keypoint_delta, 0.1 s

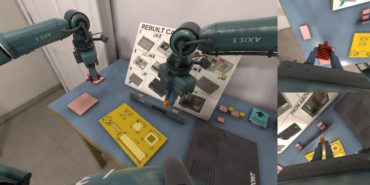R 107 323 299, -1 100 -1, 48 0 -88, 10. L -196 327 452, 0 100 1, 51 1 -86, 41. Base. Camera 435, 0 69 72, 100 0 0

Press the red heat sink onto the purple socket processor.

R500500500505500491495500510 L518472451483499500520501496 B500500500
